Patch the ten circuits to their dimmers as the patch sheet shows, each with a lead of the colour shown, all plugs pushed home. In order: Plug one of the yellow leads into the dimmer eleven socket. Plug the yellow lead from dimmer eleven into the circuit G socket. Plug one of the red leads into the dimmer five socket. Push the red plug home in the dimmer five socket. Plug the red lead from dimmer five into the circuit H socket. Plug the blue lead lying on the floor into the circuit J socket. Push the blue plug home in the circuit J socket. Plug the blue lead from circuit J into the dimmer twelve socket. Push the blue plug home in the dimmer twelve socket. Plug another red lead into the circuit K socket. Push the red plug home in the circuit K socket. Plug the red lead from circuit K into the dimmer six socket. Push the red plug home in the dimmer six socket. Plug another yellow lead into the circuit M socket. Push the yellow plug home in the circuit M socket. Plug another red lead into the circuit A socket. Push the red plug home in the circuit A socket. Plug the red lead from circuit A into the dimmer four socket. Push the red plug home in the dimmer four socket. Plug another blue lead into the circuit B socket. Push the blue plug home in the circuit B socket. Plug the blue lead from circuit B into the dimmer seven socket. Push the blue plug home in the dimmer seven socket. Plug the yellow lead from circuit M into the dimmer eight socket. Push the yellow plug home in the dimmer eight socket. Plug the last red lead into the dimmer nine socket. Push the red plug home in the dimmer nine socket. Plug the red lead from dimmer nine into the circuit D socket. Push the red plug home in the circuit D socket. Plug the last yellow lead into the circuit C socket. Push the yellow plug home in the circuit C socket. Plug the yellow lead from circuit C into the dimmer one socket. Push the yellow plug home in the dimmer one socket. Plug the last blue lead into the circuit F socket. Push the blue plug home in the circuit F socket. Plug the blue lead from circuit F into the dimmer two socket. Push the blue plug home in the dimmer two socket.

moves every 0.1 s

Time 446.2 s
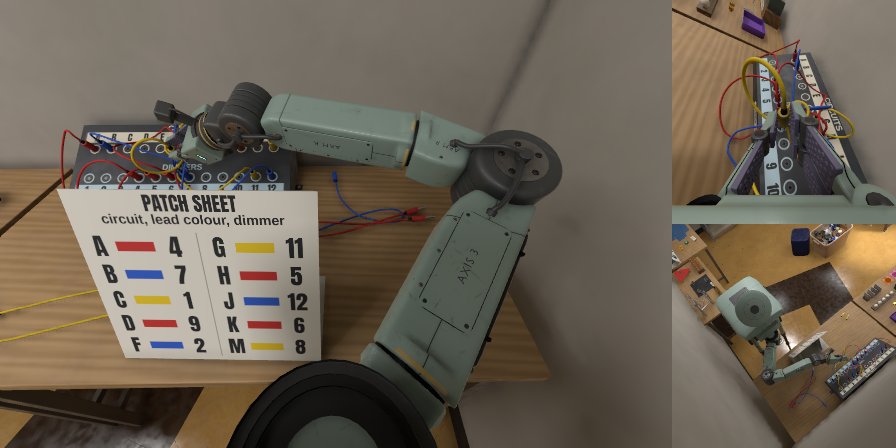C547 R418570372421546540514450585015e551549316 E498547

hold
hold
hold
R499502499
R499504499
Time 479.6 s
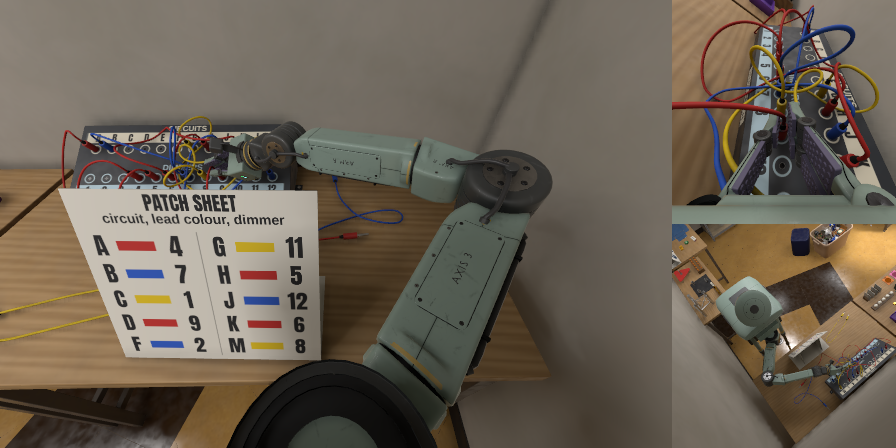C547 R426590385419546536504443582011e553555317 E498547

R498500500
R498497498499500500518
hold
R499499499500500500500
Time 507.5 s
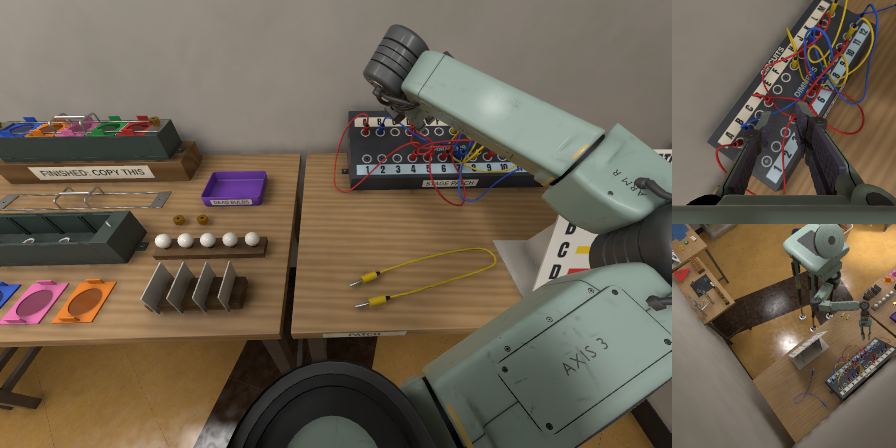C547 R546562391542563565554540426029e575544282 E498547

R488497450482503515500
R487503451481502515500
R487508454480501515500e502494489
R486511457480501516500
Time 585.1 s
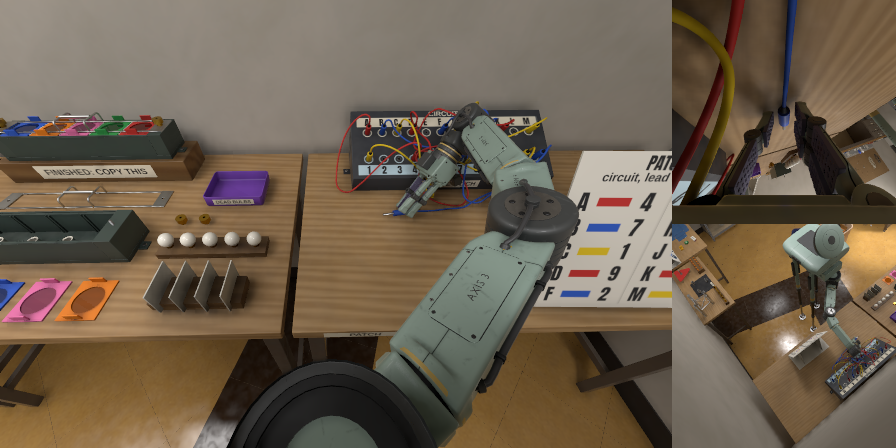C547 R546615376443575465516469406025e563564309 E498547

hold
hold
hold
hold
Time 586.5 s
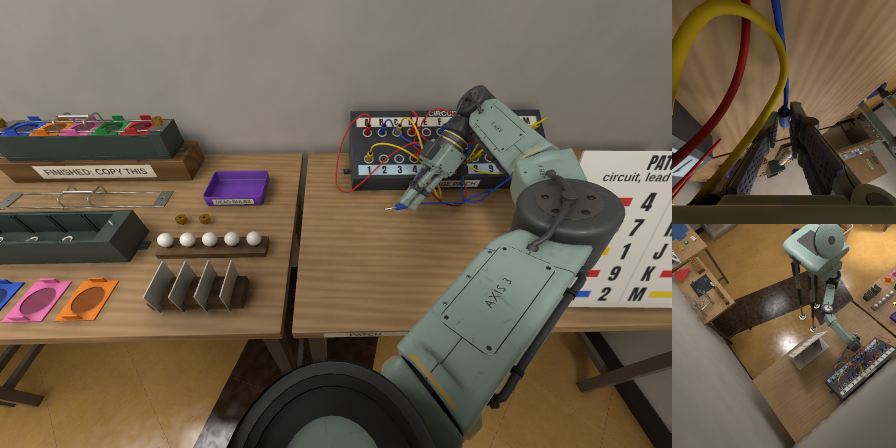C547 R545605371445576464517469407015e567555301 E498547

R492464472509489486500e505452466
R492468476512486484500e500453467
R492472481515487484500e502466468
R492473486518489484500e507481467
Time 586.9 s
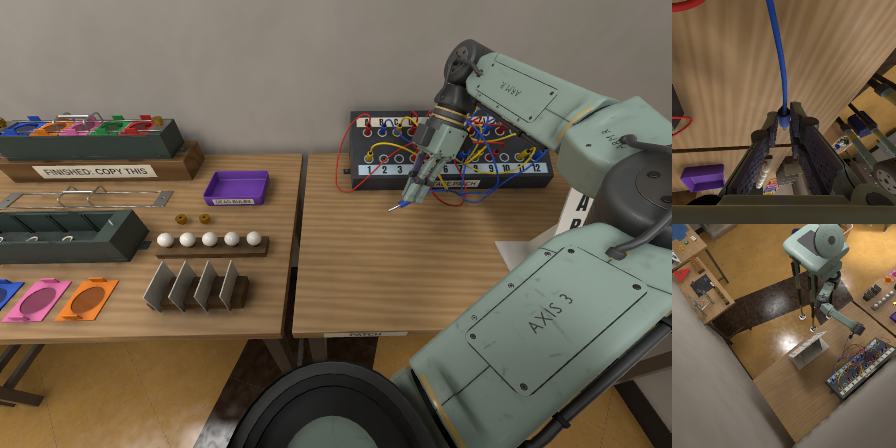C547 R541588359473592472529480406015e569536286 E498547

R493474492520492485500e512495469
R493475497522495487500e514506475
R493477501523497487500e513508478
R494479504523499486500e510508484
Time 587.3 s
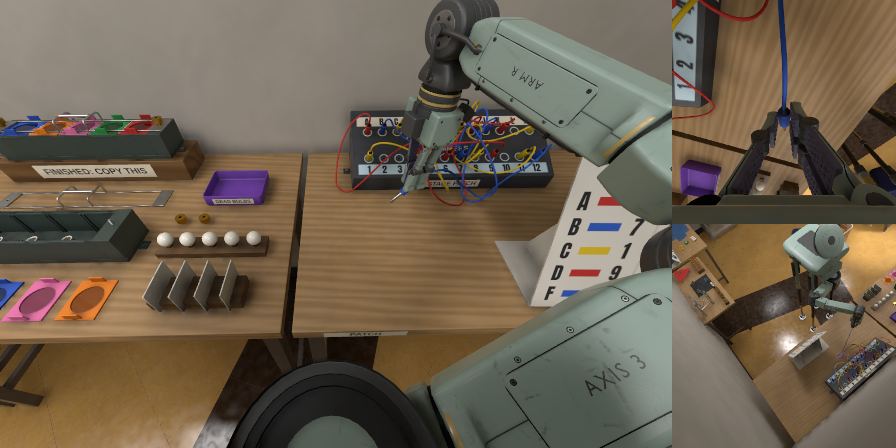C547 R537577357497600503536504407015e574536274 E498547

R494481508523500485500e506503487
R495484510522500485500e504504493
R496485512521499483500e503503496
R496487513520498482500e502506503
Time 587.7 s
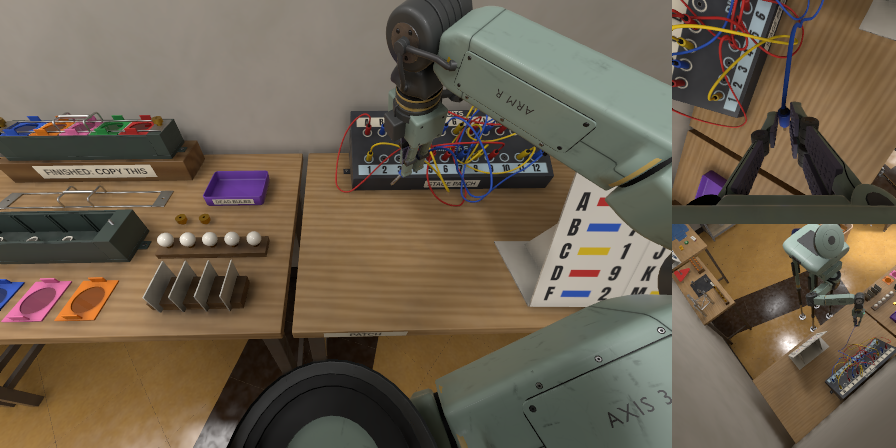C547 R536570360518593532539524411015e576538270 E498547

R496488515520497481500e500502503
R497490516520497481500e500503505
R497491516519496481500e500506508
R497493518519495480500e499504508
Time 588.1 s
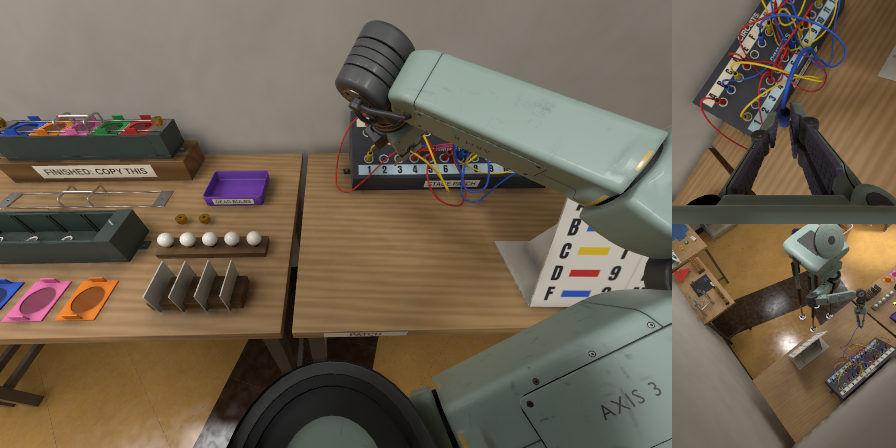C547 R534565368542567561554536424015e576540273 E498547

R497495521519495479500e501510512
R497496523518494479500e499509514
R497501529516494481500
R497506532513495484500
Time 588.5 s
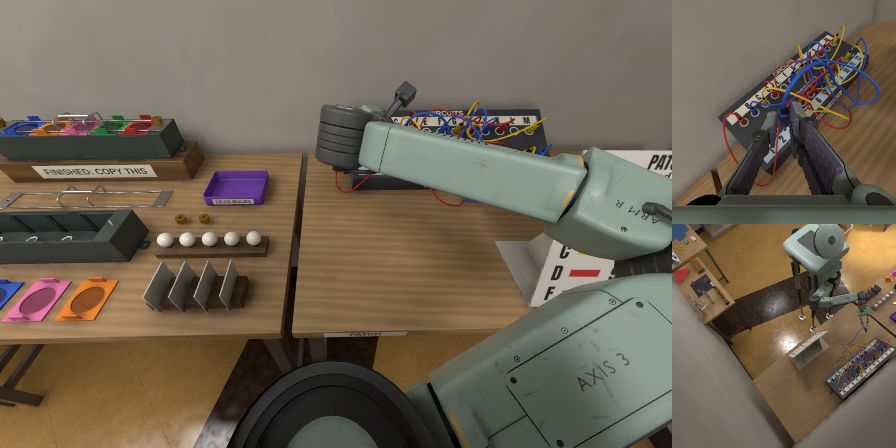C547 R533564378552534579571535438015e575542279 E498547

R497513530508497491500
R498516525503499497500
R500515518501499499500
R501512510
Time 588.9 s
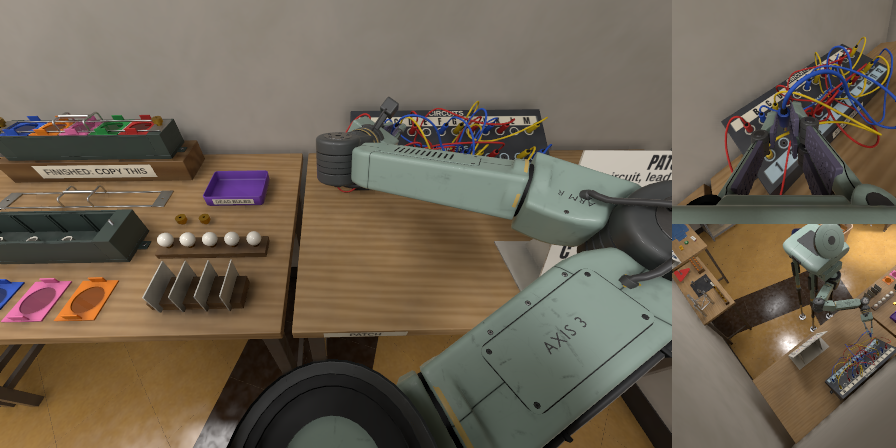C547 R532570389552523582575533443015e573545287 E498547

R500507504500500500500
R500503502
hold
hold
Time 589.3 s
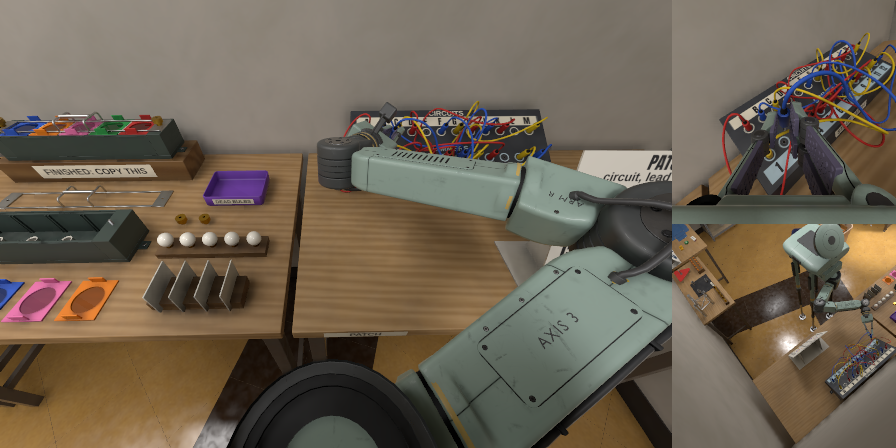C547 R532572391552523582576533443015e573547288 E498547

R501500500
hold
hold
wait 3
R501498502
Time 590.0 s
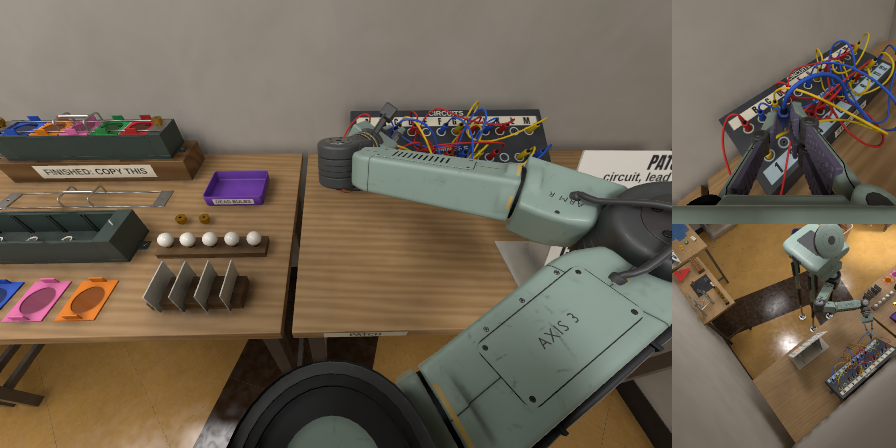C547 R532572391552523582575533443015e573547288 E498547

R503497505501499501500e500498498
R503500507
R503504507500499501500
R502509509500499502500
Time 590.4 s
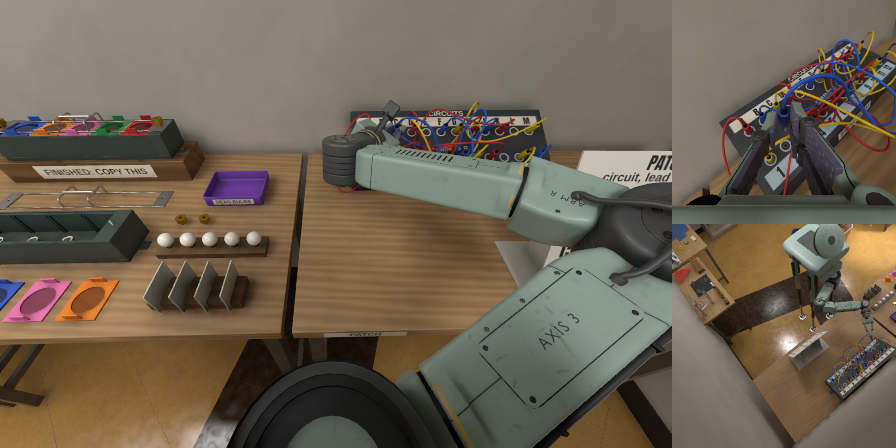C547 R533572393551524583576534444015e573547288 E498547

R501513510
R499516510
R498518509
R498519507
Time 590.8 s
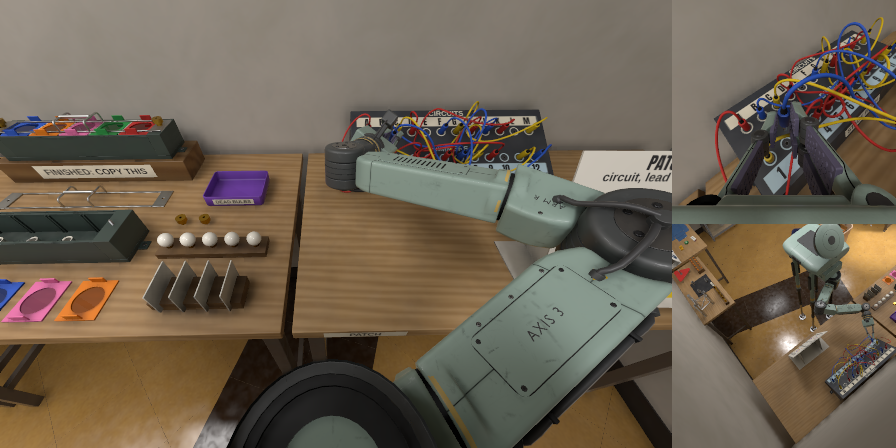C547 R533579398550524583575535445015e573551291 E498547

R498519505e498508507
R497517504e498508507
R497514504e499508506
R498511503e499504504
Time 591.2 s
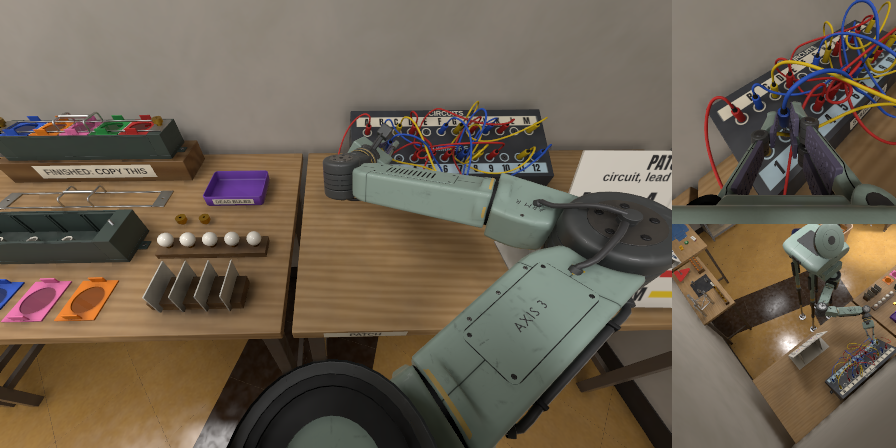C547 R532586400550524583575535445015e572555294 E498547

R499507502
R499503502
R500502501
hold
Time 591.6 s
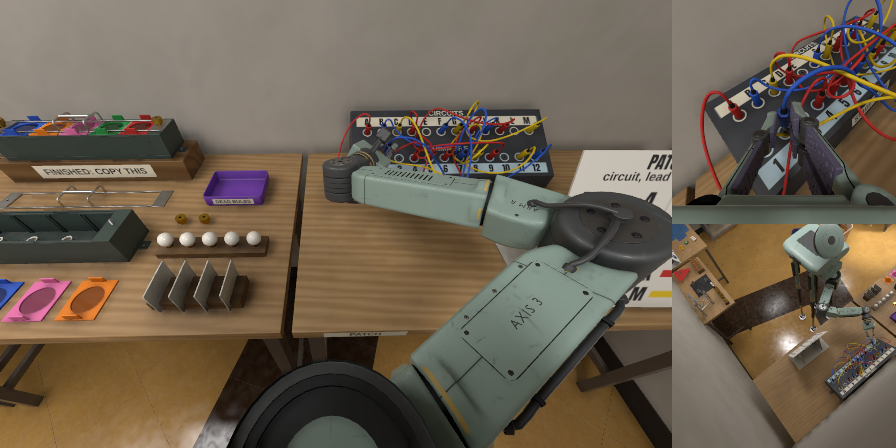C547 R532588400550524583575536445015e572556295 E498547

hold
hold
R499502501501500500500
R499504502
R500507504
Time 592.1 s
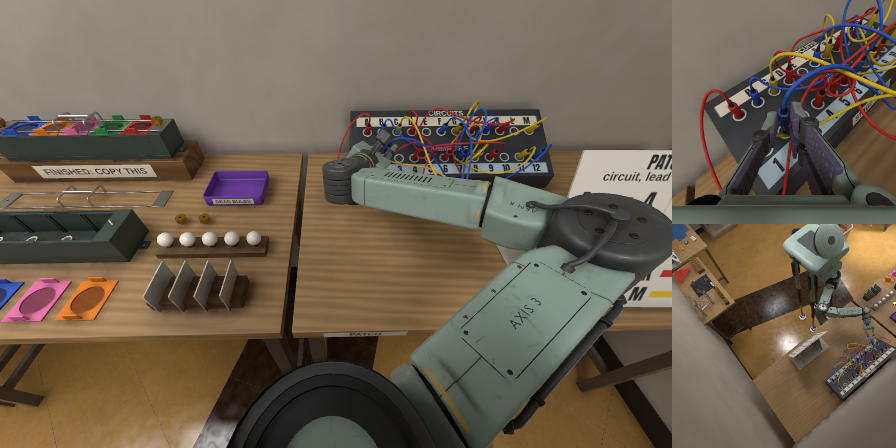C547 R532589400550523583575536445015e572556295 E498547

R500509505
R499511506500499501500
R499514507
R500515508
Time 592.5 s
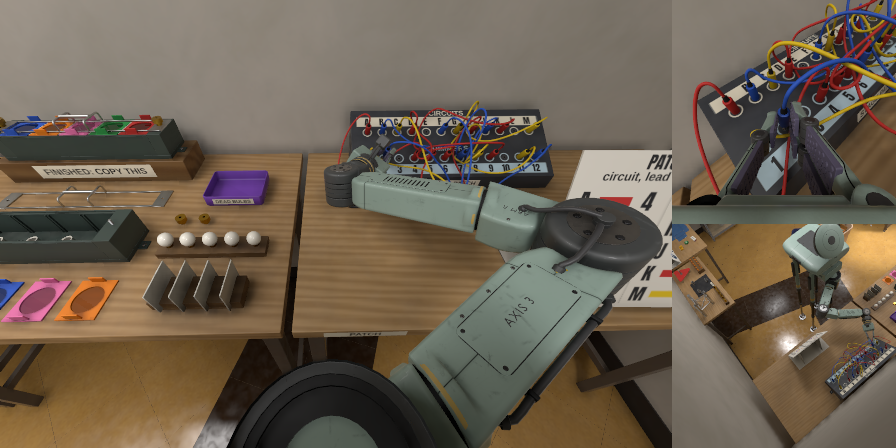C547 R532592402549523584575537445015e572560297 E498547

R500515508
R499514507498500500500
hold
hold
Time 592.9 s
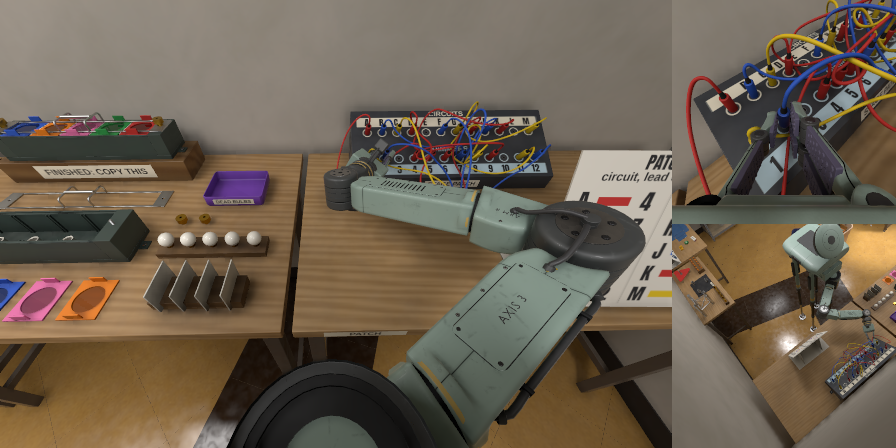C547 R533595404550522584575537446015e571562299 E498547

hold
hold
hold
hold
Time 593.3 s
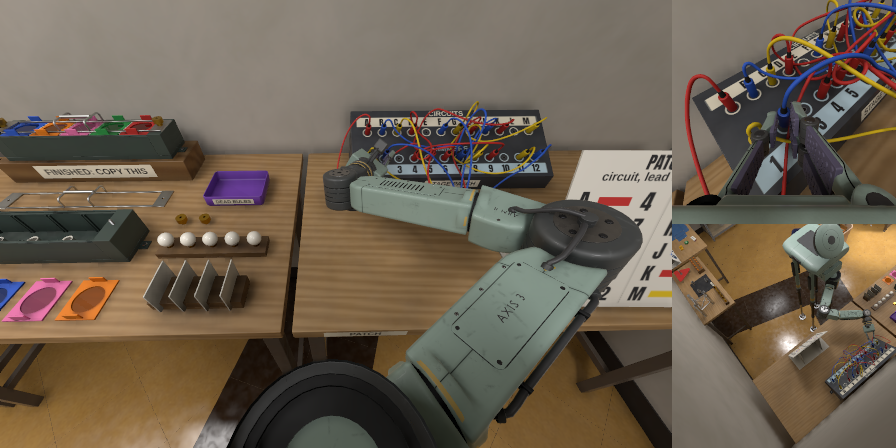C547 R533595404550522584575537445015e571562299 E498547

R500505502
R500502501
R499501500
R499500500499500500510e501496499
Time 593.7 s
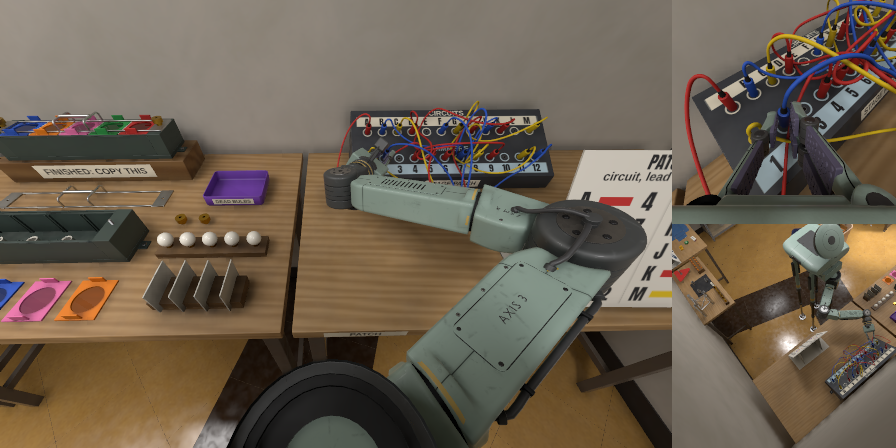C547 R533595404550523584575536445015e571561298 E498547

R499500500499500500507e499494500
Re500498500
hold
R500499500
